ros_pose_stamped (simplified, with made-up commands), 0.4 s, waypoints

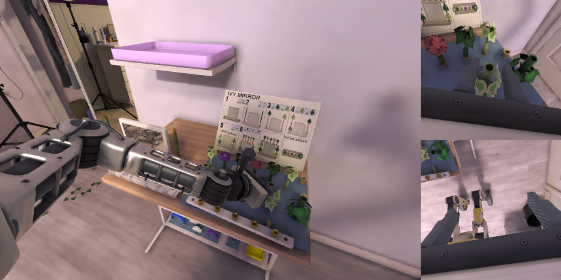R 388 -301 413, 0 0 -100, 0 -100 0, 110. L 511 -3 115, 70 -56 -45, -62 -78 0, 36. Base. Head 21 35. Camera 122 32 517, 77 29 -57, 36 -93 0
right_pose: {position: {x: 0.3875, y: -0.3006, z: 0.4133}, orientation: {x: 1.000, y: 0.000, z: 0.000, w: 0.000}}
right_gripper: {position: 0.1100}
left_pose: {position: {x: 0.5113, y: -0.0033, z: 0.1155}, orientation: {x: 0.804, y: -0.282, z: 0.494, w: 0.172}}
left_gripper: {position: 0.0364}
base: {forward: 0.0000, left: 0.0000, turn_left: 0.000}
head: {pan: 0.367, tilt: 0.610}

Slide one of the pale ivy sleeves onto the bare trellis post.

right_pose: {position: {x: 0.3875, y: -0.3005, z: 0.4133}, orientation: {x: 1.000, y: 0.000, z: 0.000, w: 0.000}}
left_pose: {position: {x: 0.5196, y: -0.0098, z: 0.1069}, orientation: {x: 0.804, y: -0.282, z: 0.494, w: 0.172}}
base: {forward: -0.0001, left: 0.0000, turn_left: 0.000}
head: {pan: 0.365, tilt: 0.610}
